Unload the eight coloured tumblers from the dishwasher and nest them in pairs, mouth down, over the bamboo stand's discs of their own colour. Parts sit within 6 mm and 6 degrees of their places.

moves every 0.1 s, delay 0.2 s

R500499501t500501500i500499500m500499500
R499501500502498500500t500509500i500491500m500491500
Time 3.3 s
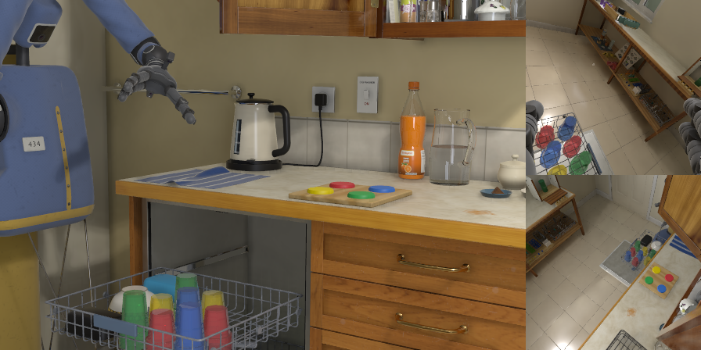C508 R438531769514542410414461468152t500408677i515590678m485590678e356417817

R498505499505496500500t500512500i500488500m500488500
R497510496508493500500t500511499i500489499m500489499
R497515494511491500500t500508499i500490499m500490499
R497519492513490500500t500506500i500490500m500490500
R497523491513489501500t500506500i500495500m500495500
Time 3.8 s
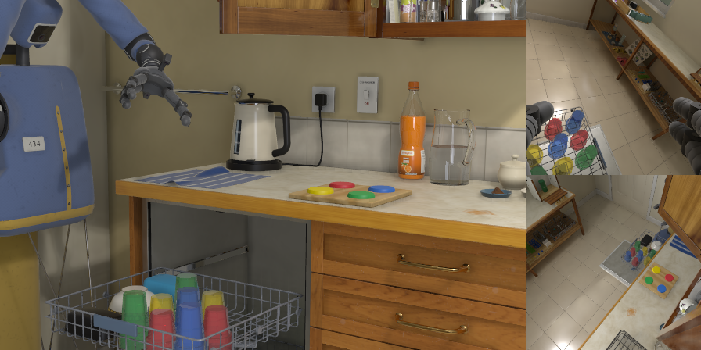C508 R437534768519548414416463461135t500420677i515578678m485578678e352416809

R497526491513489501500t500506500i500496500m500496500e481504437
R498529490514489501500t500499501i500496501m500496501e482508435
R499532489514489501500t500508502i500488501m500488501
R501536488514489501500t500502500i500499500m500499500
R502539487514489501500t500510500i500494500m500494500
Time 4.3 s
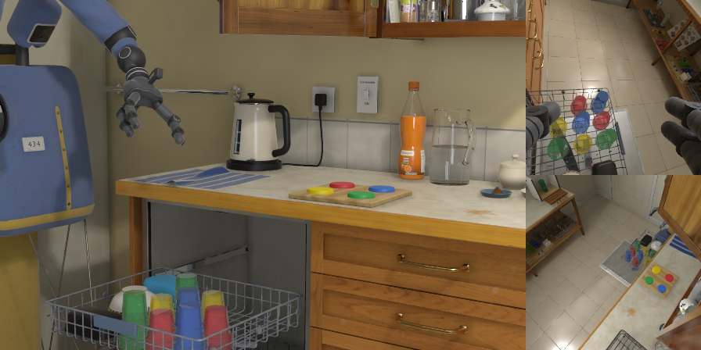C508 R437550763534568435428475436117t500427677i515567679m485567679e343416778

R503541485514489501500t500499498i500505499m500505499e488533426
R505543485513489501500t500498499e490537429
R507543486513490501500e491543430
R508538489511491501500e492547433
R507530491509493501500e492549438
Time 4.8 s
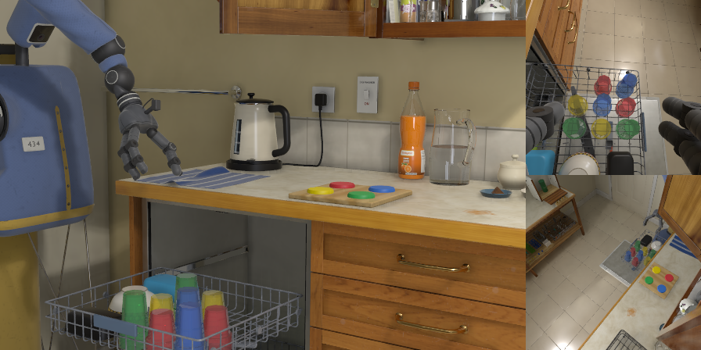C508 R439573755542582462443491419111t500432677i515566678m485566678e338431740

R505517495506495500500i500501500m500501500e493537456
Re495519478
R500499502
hold
hold
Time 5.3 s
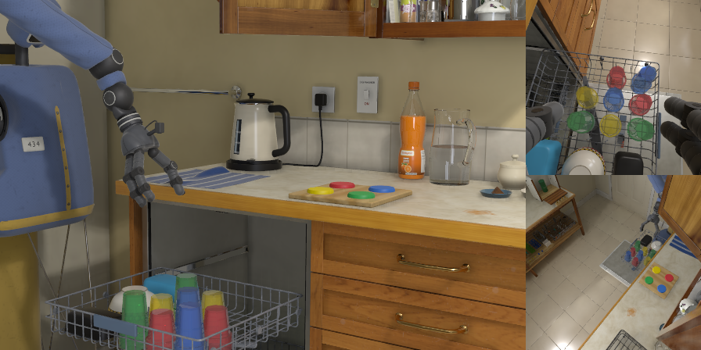C508 R442584752544587476451500413113t500431677i515567678m485567678e335449716

hold
hold
R500498502
R500497503
hold
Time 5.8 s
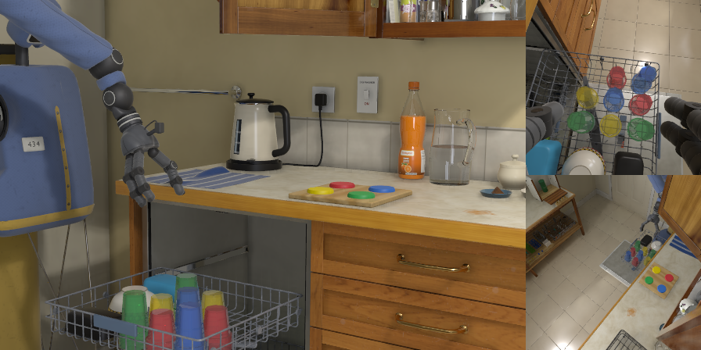C508 R442584752544587476451500413113t500431677i515567678m485567678e335449716

hold
R500501499t500501500i500499500m500499500
R504507491t500510500i500490500m500490500e501523479
R508514482499500499500t500512500i500488500m500488500e501545461
R511522471499500498500i500488500m500488500e500553456
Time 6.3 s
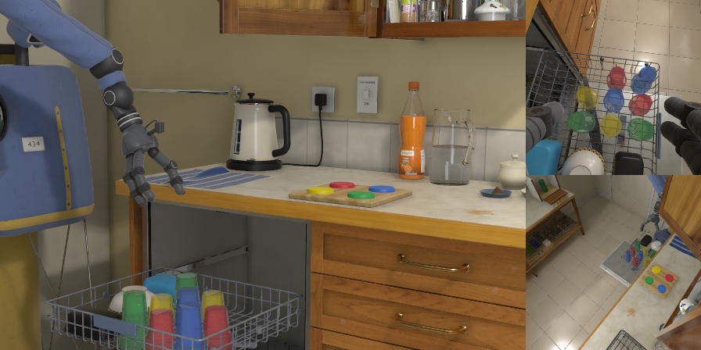C508 R442584751544587475451500413112t500432677i515567678m485567678e335449716

R513526465498500497500t500505500i500488500m500488500e498544465
R514527463498500497500t500504500i500495500m500495500e497536474
R515529462498500497500t500505500i500495500m500495500e496534478
R516530461497500496500t500507500i500496500m500496500e497534479
R516532461497501496500t500499500e500534481
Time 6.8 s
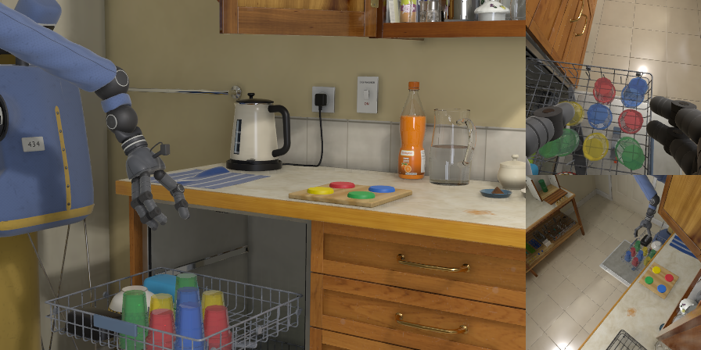C508 R449597734546585474451500413083t500445677i515551678m485551678e335470698

R516535464497503495500t500508499i500490499m500490499e505534483
R516537467496505494500t500501500i500499500m500499500e510534486
R515540473495508493500t500511499i500494500m500494500e520534491
R513543480494510492500t500501500i500504500m500504500e529535496
R509539490495507493500t500499500i500503500m500503500e523539493
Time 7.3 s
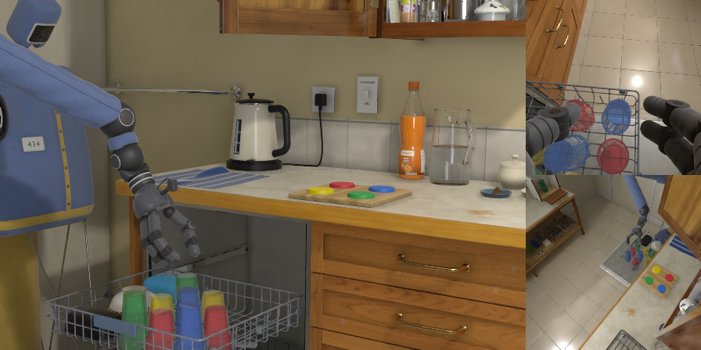C508 R459616714551580467446500416070t500452676i515544678m485544678e338487690

R504531498497503495500e509543488
R500517501e499531489
R499506502e499516495
hold
hold
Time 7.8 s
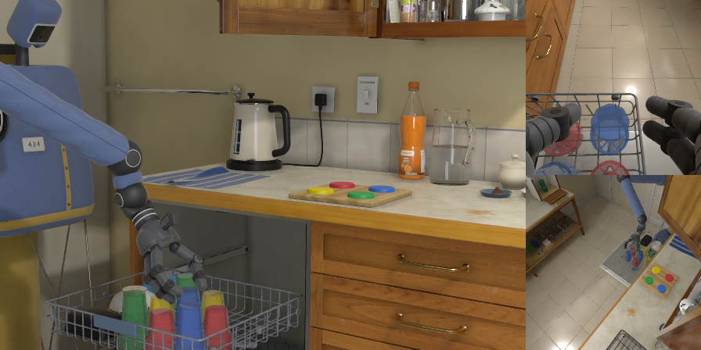C508 R462633709554573459439500421071t500452676i515546678m485546678e346505686

hold
hold
R500509502e498519494
R500518503e497536489
R500525502t500504500i500498500m500498500e495545487
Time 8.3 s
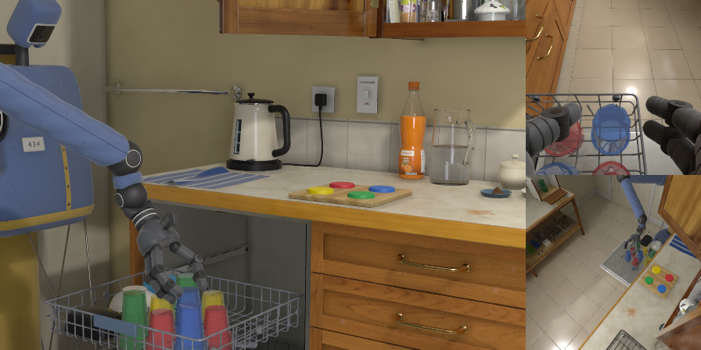C508 R462633710554573459440500420072t500452676i515546678m485546678e346505686

R500525501t500503500i500497500m500497500e495543489
R500522501t500511500i500489500m500489500e498533493
R500516502t500512500i500488500m500488500
R500508502t500511500i500488500m500488500
Rt500501500i500499500m500499500
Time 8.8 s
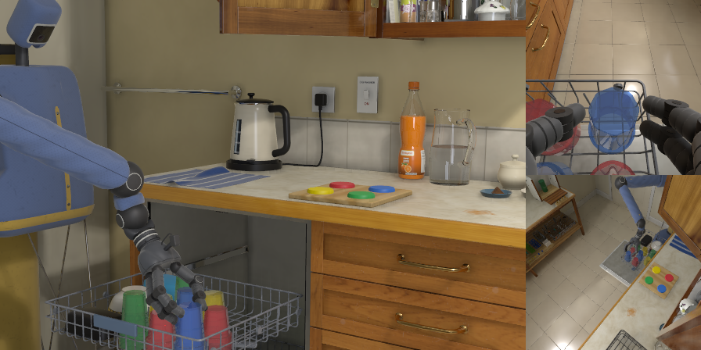C508 R462646710554573459439500420058t500459676i515540678m485540678e345523681

Rt500505498i500498499m500497499
Rt500509497i500496498m500495498
Ri500495499m500494499
Rt500510498i500493499m500492499
hold
R500497500
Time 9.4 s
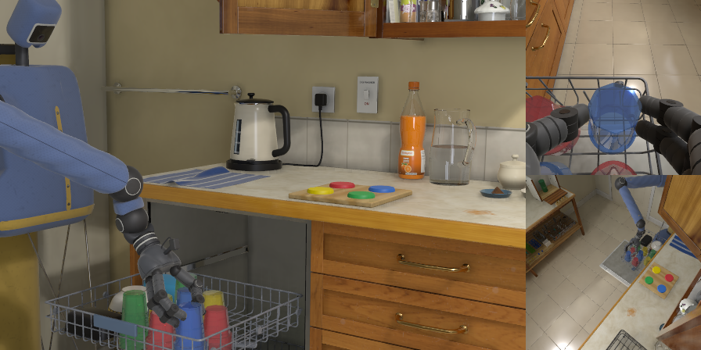C508 R462647711555573459440500420051t500463676i515536677m485537678e345525681

R500494500e499498499
R500490501e501493500
R500486502e501489500
R499484502e499488499
R499480501e499485499
R500478501e499483499
